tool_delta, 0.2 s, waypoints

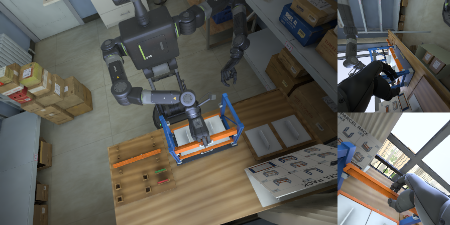R 13 831 260, 8 96 -25, 26 -27 -93, 18, tips 15 31 124, 24 63 125, 6 64 125, -10 43 56, -22 42 51. L 190 897 605, 20 64 -74, 96 0 27, 24, tips 15 -27 125, 23 -66 126, 6 -66 126, -10 -40 66, -22 -39 59. Base. Camera 1069, -17 88 44, 98 19 0

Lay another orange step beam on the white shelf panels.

R501502500500500501485t501511497i499493498m500496499r500500500l500500500 L500500500500500500501t500501500i500500500r500500500l500499500 B500500500
